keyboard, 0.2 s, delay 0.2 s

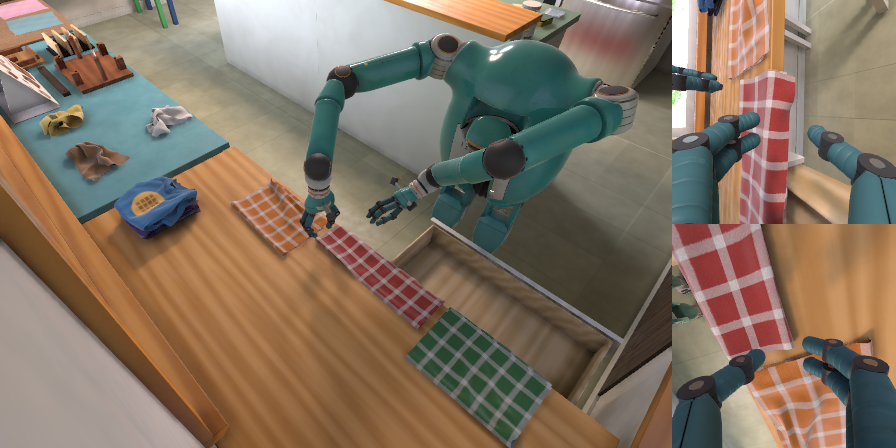R -49 906 799, 0 100 -1, -87 -1 -50, 37, tips 0 -27 146, 12 26 147, -12 27 147. L 126 947 869, -78 57 -27, 45 80 40, 47, tips 0 32 146, 12 -31 146, -12 -31 147. Base. Camera 1761, 0 74 67, 100 0 0

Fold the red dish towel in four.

R> a1 f2 q6 L> a8 f7 w10 k5 e5 thumb 0 1 0
